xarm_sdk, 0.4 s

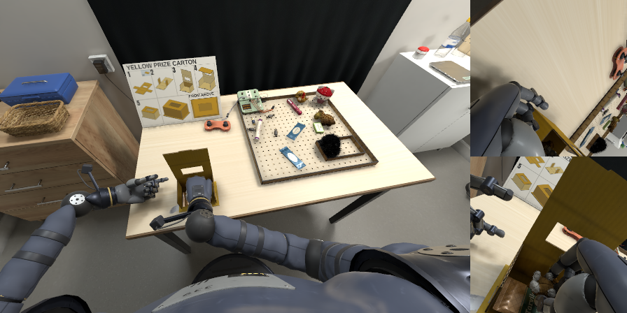R 400 100 811, 31 15 -94, 95 1 31, 8, tips 15 29 124, 15 61 126, 7 43 73, -10 41 65, -22 39 59. L 453 213 839, 21 -97 12, -38 4 92, 53, tips 15 -1 124, 15 -93 126, 7 -44 74, -10 -40 66, -21 -39 59. Head -7 54. Camera 123 -9 1390, 58 -7 -81, -13 -99 0
right.set_servo_cartesian([400.4, 99.7, 811.4, 161.7, -8.2, 93.1])
right.set_gripper_position(70)
right.move_thumb(14.6, 29.4, 124.4)
right.move_index(15.3, 61.2, 126.0)
right.move_middle(6.6, 43.5, 73.0)
right.move_ring(-9.6, 40.7, 64.6)
right.move_little(-21.5, 39.1, 58.9)
left.set_servo_cartesian([453.1, 213.2, 839.0, 82.3, -21.4, 14.8])
left.set_gripper_position(469)
left.move_thumb(15.3, -0.8, 124.2)
left.move_index(15.4, -93.4, 125.6)
left.move_middle(6.6, -44.0, 74.5)
left.move_ring(-9.7, -39.9, 65.9)
left.move_little(-21.3, -39.4, 59.1)
head.move(-7.3, 54.4)

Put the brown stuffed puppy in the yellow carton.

right.set_servo_cartesian([409.6, 100.4, 788.2, 161.6, -8.4, 93.1])
right.set_gripper_position(40)
right.move_thumb(15.1, 31.3, 124.1)
right.move_index(15.6, 58.6, 124.8)
right.move_middle(6.5, 43.5, 72.7)
right.move_little(-21.2, 39.2, 58.6)
left.set_servo_cartesian([453.0, 213.2, 839.2, 82.3, -21.4, 14.8])
left.set_gripper_position(467)
left.move_thumb(15.2, -0.5, 124.6)
left.move_middle(6.6, -44.0, 73.7)
left.move_ring(-9.8, -39.9, 65.7)
left.move_little(-21.2, -39.5, 59.1)
